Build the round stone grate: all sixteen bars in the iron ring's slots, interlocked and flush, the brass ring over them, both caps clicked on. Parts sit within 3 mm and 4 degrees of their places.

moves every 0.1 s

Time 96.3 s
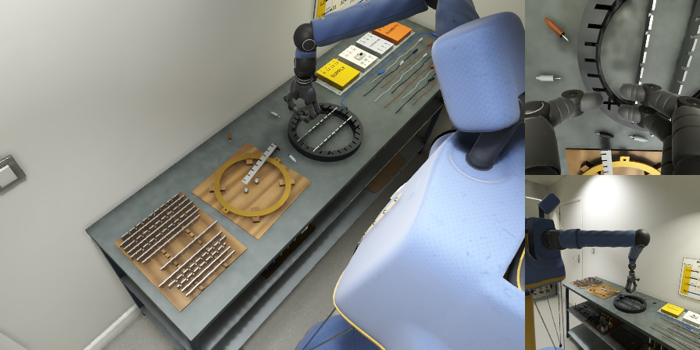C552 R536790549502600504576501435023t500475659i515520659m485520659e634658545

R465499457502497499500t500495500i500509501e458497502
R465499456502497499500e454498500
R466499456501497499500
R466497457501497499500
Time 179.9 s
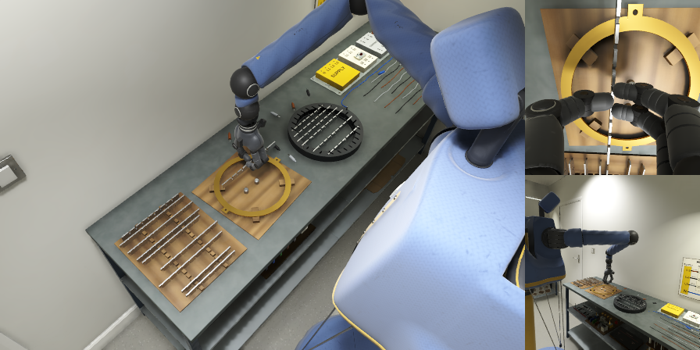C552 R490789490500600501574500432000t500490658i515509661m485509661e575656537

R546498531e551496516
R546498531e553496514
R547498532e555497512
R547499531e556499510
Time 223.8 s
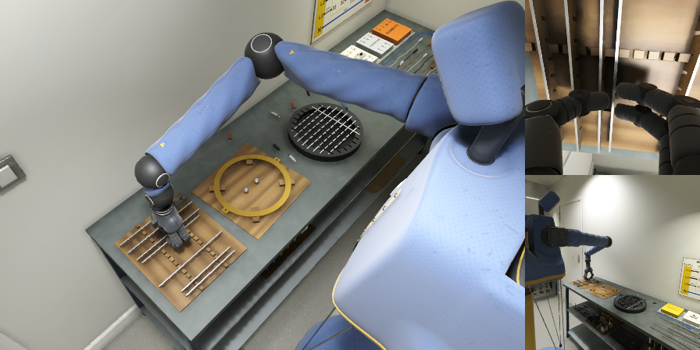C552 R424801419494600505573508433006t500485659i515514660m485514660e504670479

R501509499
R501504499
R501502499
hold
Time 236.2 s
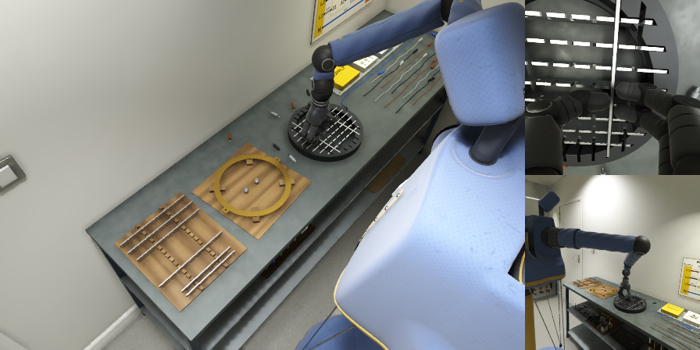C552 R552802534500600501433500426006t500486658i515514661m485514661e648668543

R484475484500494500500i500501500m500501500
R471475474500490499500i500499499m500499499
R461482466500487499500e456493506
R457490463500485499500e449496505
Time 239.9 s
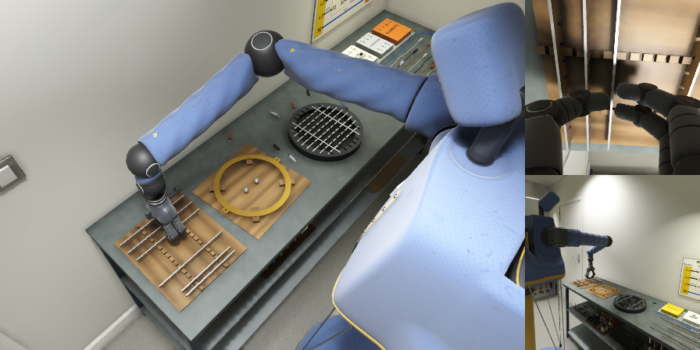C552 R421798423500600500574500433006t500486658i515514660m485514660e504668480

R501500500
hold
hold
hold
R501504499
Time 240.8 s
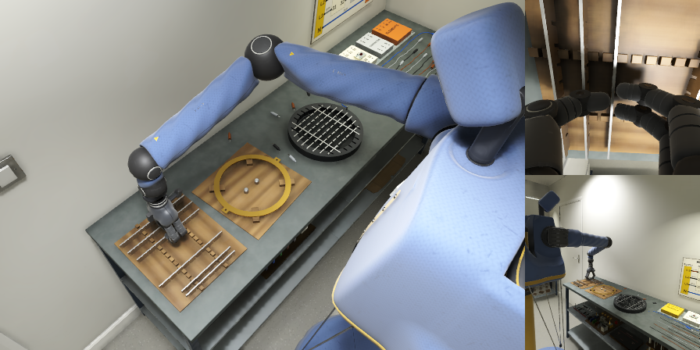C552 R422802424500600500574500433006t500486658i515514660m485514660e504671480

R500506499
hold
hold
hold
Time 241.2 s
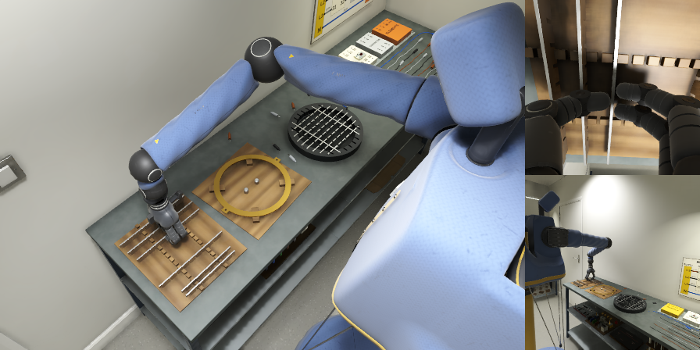C552 R422804424500600500574500433006t500486658i515514660m485514660e504673479

Rt500504500i500495500m500495500
hold
Rt500504500i500495500m500495500
Rt500504501i500496500m500496500
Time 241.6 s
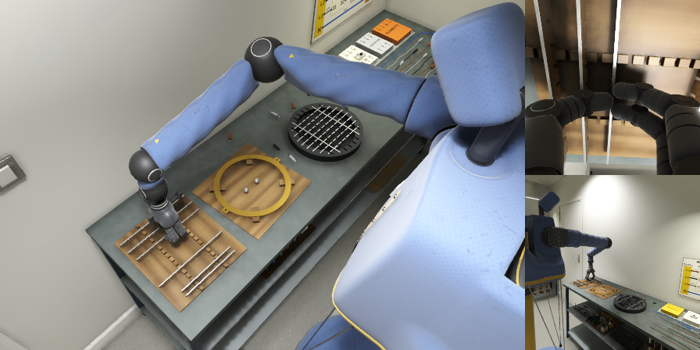C552 R422804424500600500574500433000t500489658i515509660m485509661e504673479

Rt500501499i500499499m500498499
Rt500503497i500497498m500496497
Rt500506495i500495496m500494496
hold
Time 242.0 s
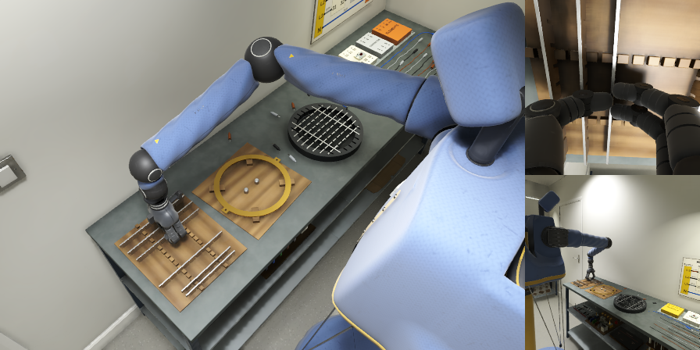C552 R422804424500600500574500433000t500489659i515509660m485508660e504673479

hold
Rt500507495
R501498499
R501496499
R500491499
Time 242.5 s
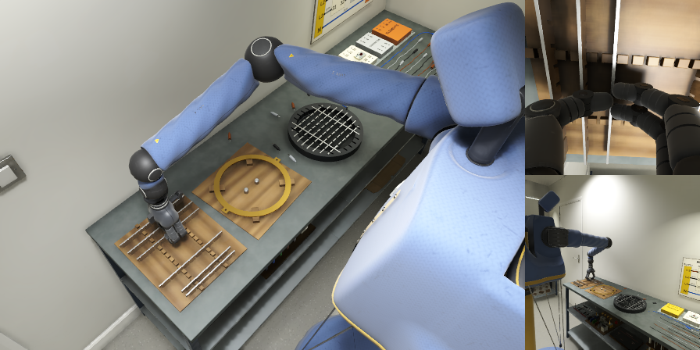C552 R422804424500600500574500433000t500489658i515509660m485509660e504672480

R500485499
R500481499
R501478498
R505477502500502499500
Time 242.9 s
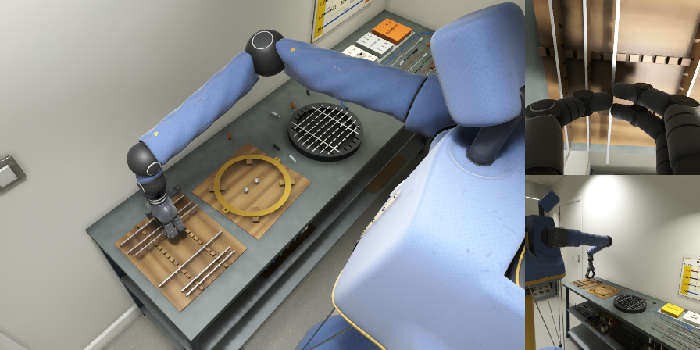C552 R422796424499600500574501432000t500489658i515509660m485509660e504668481

R513477510501504499500
R524481520500507500500
R535486529500510500500e527491537
R542492535500512499500
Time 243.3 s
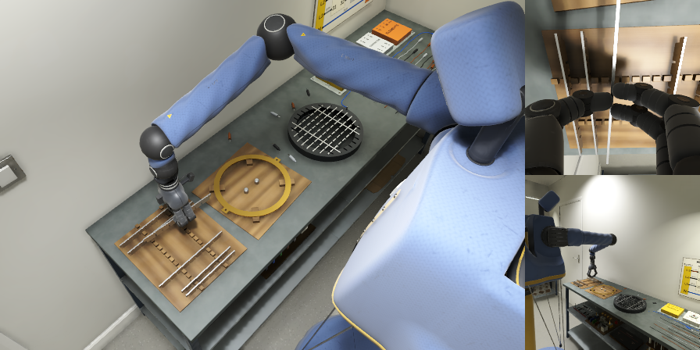C552 R433789434499600501565501424000t500489658i515509660m485509660e512663492

R544495536500513499500
R544499536500513499500
R543498536500513499500e538501538
R543499536500513499500e539499536
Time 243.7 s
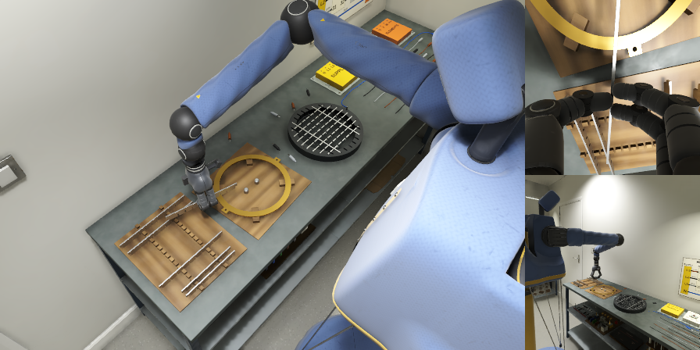C552 R451789449500600501550501413000t500489658i515509660m485509660e528663509

R543498536500513499500
R543498536500513499500
R543499536500513499500
R543499536500513499500
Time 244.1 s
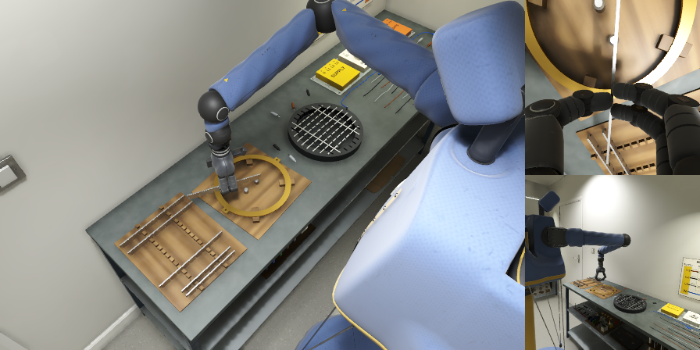C552 R469789465500600501533501405000t500489658i515509660m485509660e547663523

R543498536500513499500e547499528
R543498535500513499500e548498525
R542498535500513499500e549499523
R542498536500513499500e550500522
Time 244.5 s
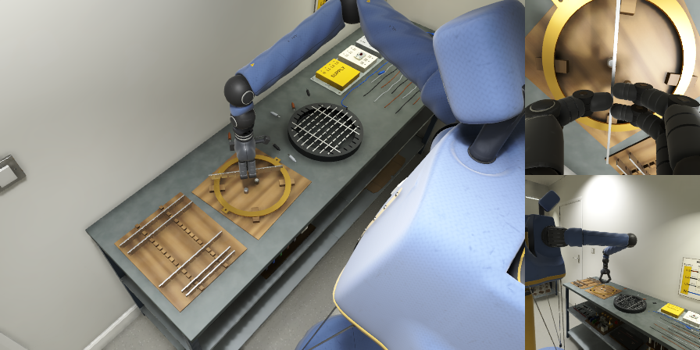C552 R487789481501600500514500401000t500489658i515509660m485509660e567662534

R543498536500513499500e552499520
R543498536500513499500e554500517
R543499535500513499500e554501516
R543499535500513499500e554500513
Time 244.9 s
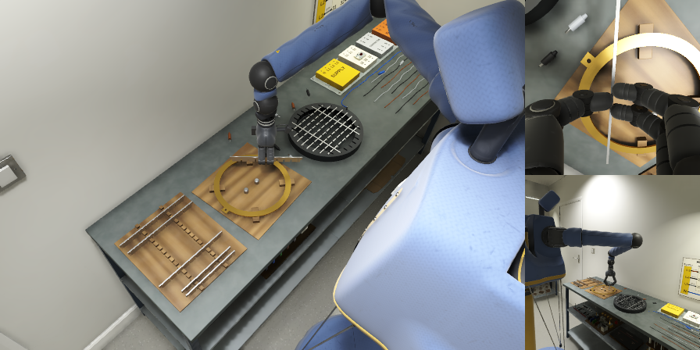C552 R505789496501600500495500400000t500489658i515509660m485509660e589662542

R543498536501513499500t500508495i500496498
R542498536501514500500
R542498535500513500500
R543498536500513499500e554499504
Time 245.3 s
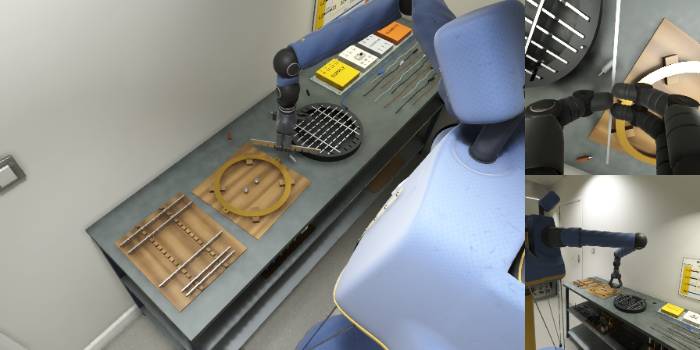C552 R523789512501600499476500403000t500489659i515509660m485509660e613662545

R543498536500513499500e552497501
R542498536501513499500e552500500
R542498536501513499500e551502498
R542497536501513499500e549501496
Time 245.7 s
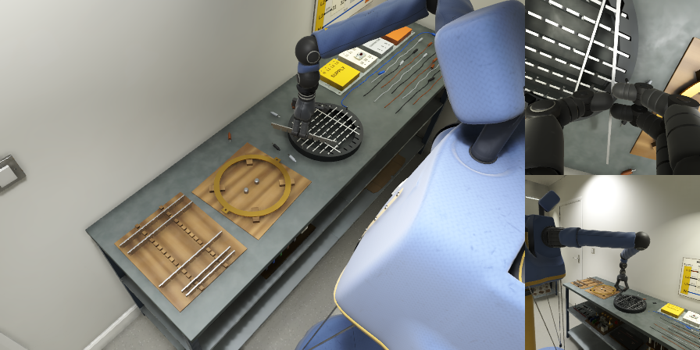C552 R540789528502600499458500409000t500489659i515509660m485509660e635662545

R543498535500513500500e549499493
R543499535500513500500
R543499536501513499500
R541502535501513499500
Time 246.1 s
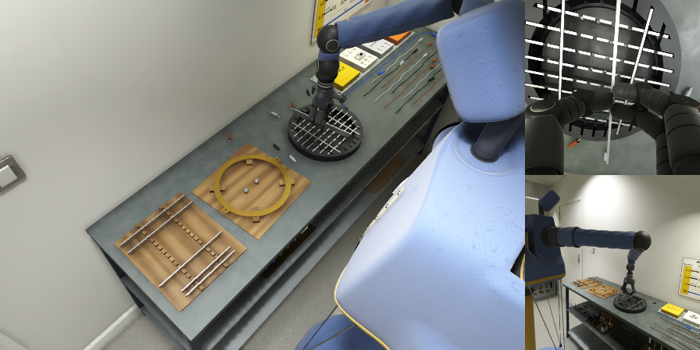C552 R559789544502600499442500419000t500489659i515509660m485509660e655662542

R538506533501512500500
R530510525500509500500
R518513515501506499500
R507511505
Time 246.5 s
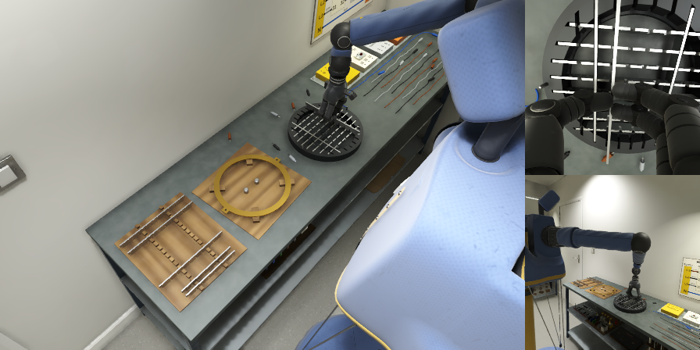C552 R569795553502600499433501426000t500489659i515509660m485509660e665664539

R502505500
R500499498
hold
hold
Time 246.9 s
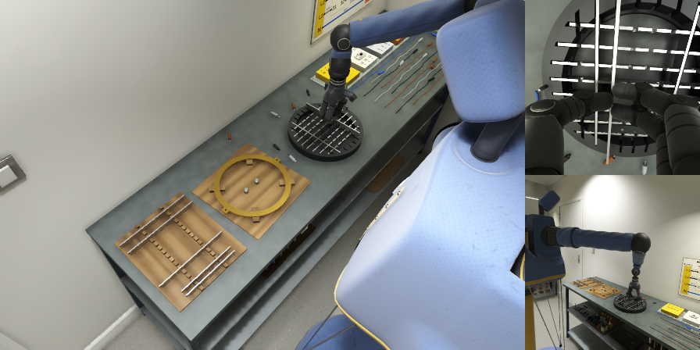C552 R570796553503600499433501426000t500489659i515509660m485509660e665665539

R500498499
hold
R499498499e498497501
R499497498
hold
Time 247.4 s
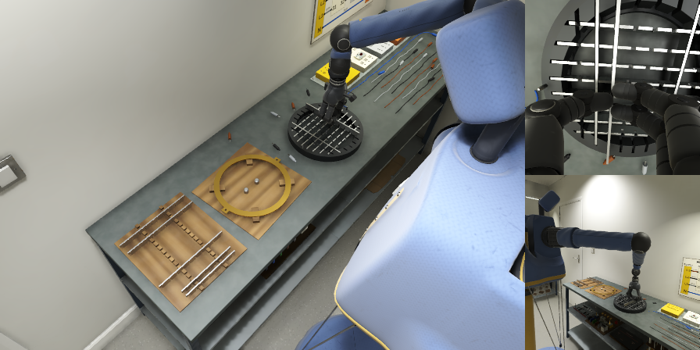C552 R569796553503600499433501426000t500489659i515509660m485509660e664664539

hold
hold
R501499499499500500500
R501500499
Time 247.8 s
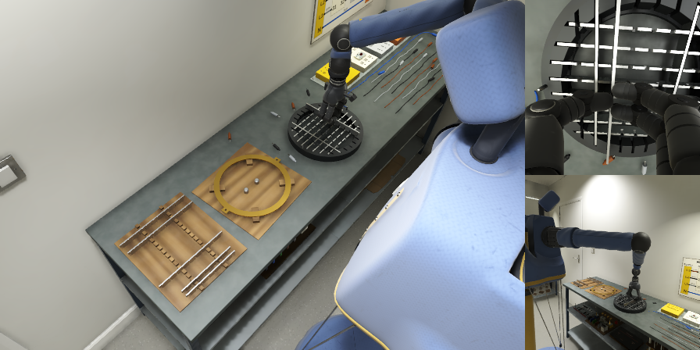C552 R570796553503600498433501426000t500489659i515509660m485509660e664664539

R501500499499500500500
hold
R500499499
R500501499
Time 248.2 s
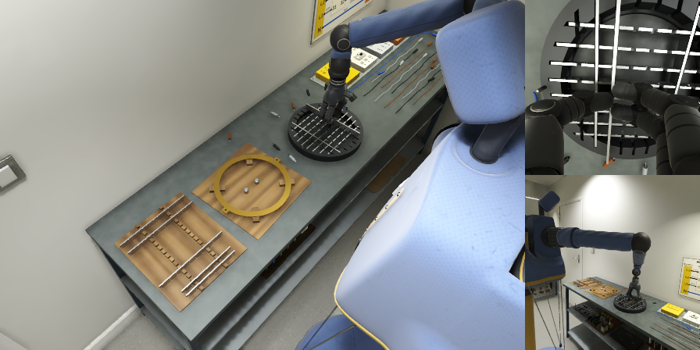C552 R570797553503600498433500426000t500489659i515509660m485509660e664664539

R499502499
R499501499
R499501499501500501500
R500502499502500502500
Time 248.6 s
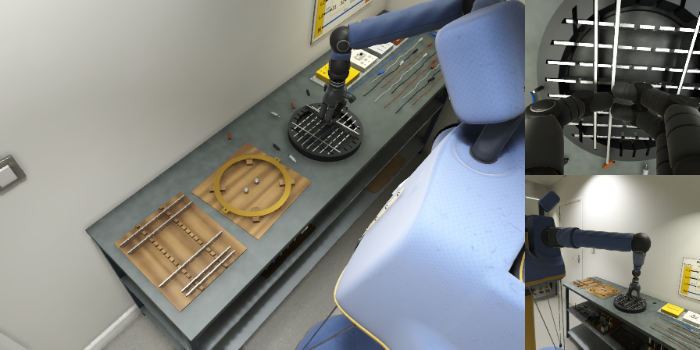C552 R569798554502600498433500426000t500489659i515509660m485509660e664665539

hold
hold
hold
R500498498
hold
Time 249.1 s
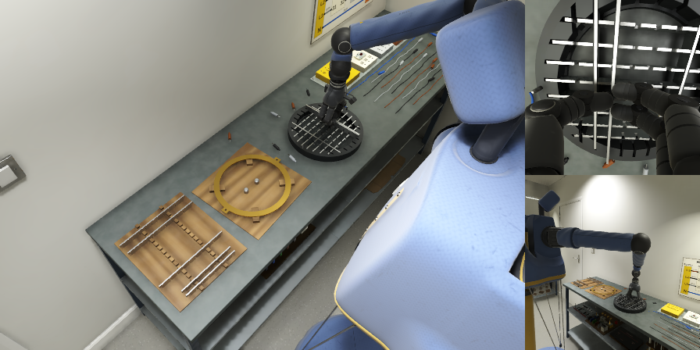C552 R569799554501600499433500426000t500489659i515509660m485509660e665665539

R501498497t500508494i500496499m500495498
hold
hold
hold
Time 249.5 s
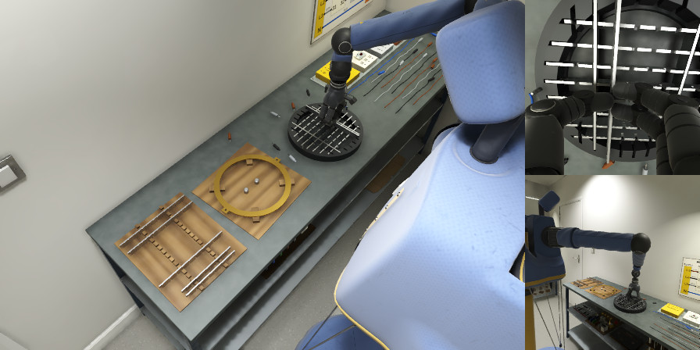C552 R570799553501600499433500426000t500490658i515509661m485509661e665665539

R501502499i500494497m500493496
R501507498501500500500
R501509498
R501507499
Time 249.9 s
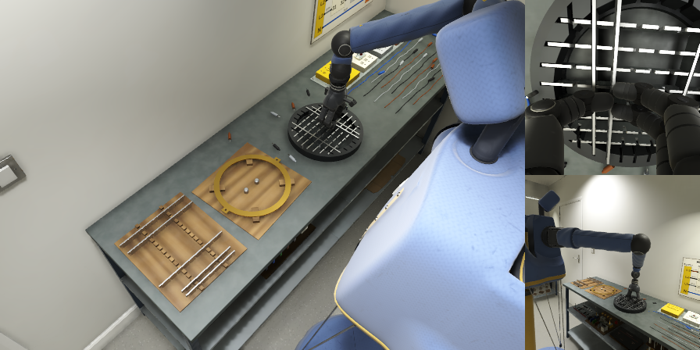C552 R570802553501600500433501426000t500490658i515509661m485509661e665666539

R500504499
R500502498
hold
hold
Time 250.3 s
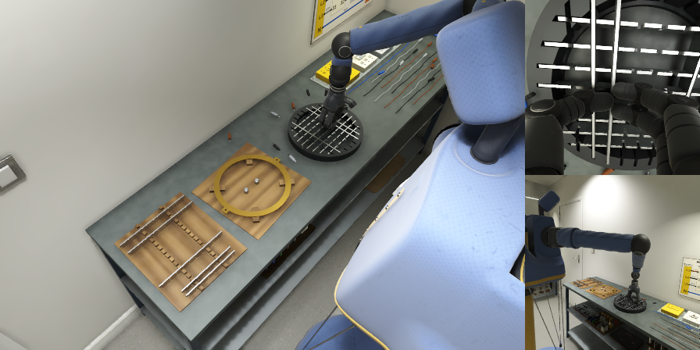C552 R570803553501600500433501426000t500490658i515509661m485509661e665667539

hold
Rt500504498i500497499m500497499
Rt500500501i500499500m500499500
Rt500498500i500502500m500502500
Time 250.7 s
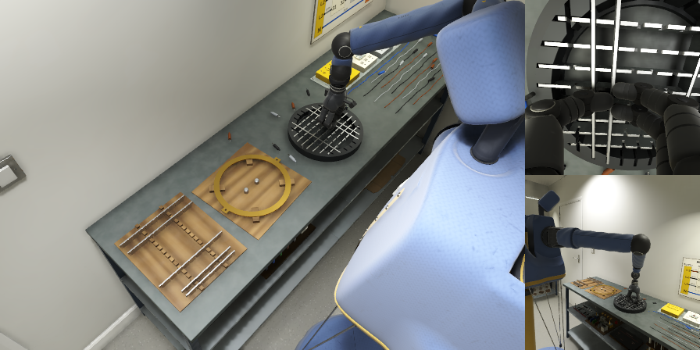C552 R570803553501600500433500426000t500489658i515509661m485509661e665667539

Rt500497499i500503500m500504500
R501501499t500497499i500505500
Ri500505501m500505501
Ri500505502m500505502
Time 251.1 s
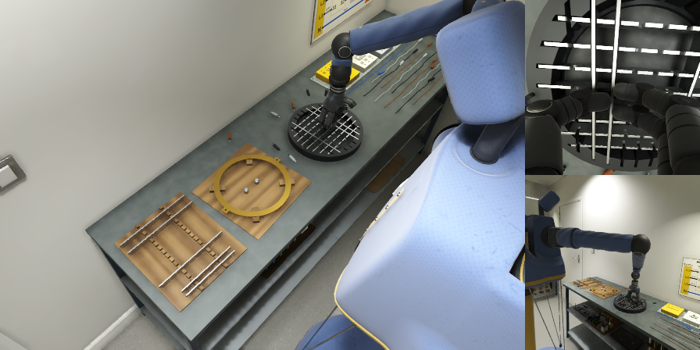C552 R570803553501600500433501426002t500486658i515511659m485511659e665667539

Ri500504502
R499495497i500504502m500505502
R498487496500499500500i500504502m500505503
R493479489500497500500
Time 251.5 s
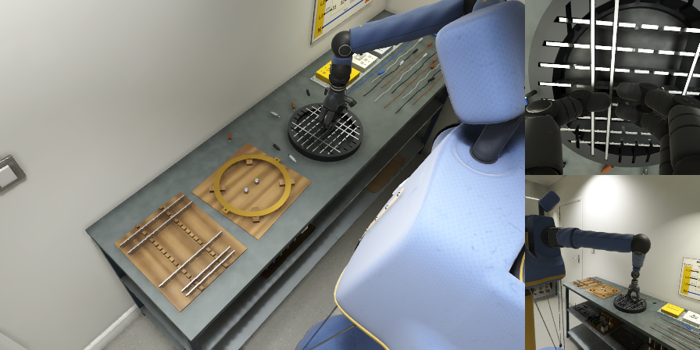C552 R569801552501600500433500425006t500486657i515515661m485516661e665666539

R485475476500494500500t500499501i500500499m500499500
R477478464501491500500i500499499m500498499e484493505
R472485457501488499500i500498499e473494508
R470492454501487499500e467496509
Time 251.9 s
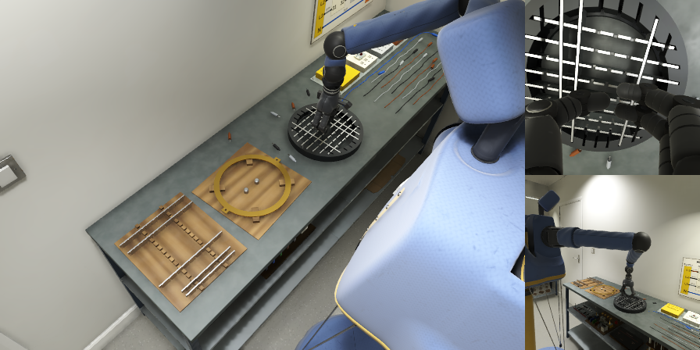C552 R559793538501600501445502417006t500485658i515514660m485514661e659663541

R470497453500488500500m500499499
R470498453500488500500
R470499453500487500500
R469498452500487500500e456502506
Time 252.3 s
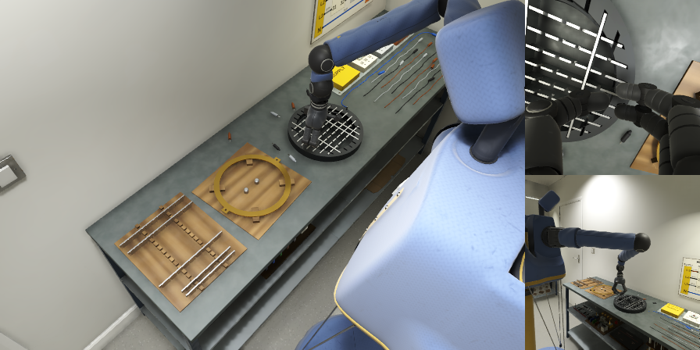C552 R547793518501600502461502408006t500485658i515513660m485514660e643664544

R469499452500487500500e453500505
R469499453500488500500e453501504
R470499453500488500500e453504502
R470498453500487501500e451505498
